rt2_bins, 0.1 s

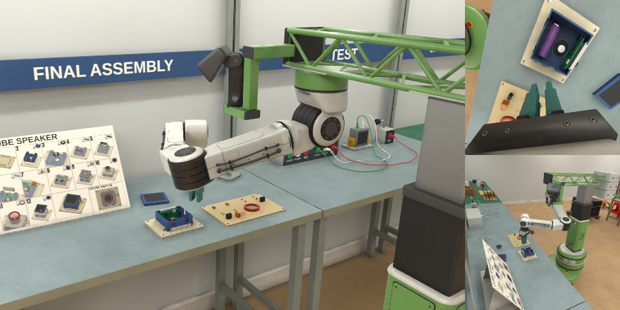R 691 170 84, 1 0 -100, 81 59 1, 16. Base. Camera -604 937 732, 78 -55 -31, -57 -82 3

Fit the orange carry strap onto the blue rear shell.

0 123 117 127 127 127 151 212 128 128 128
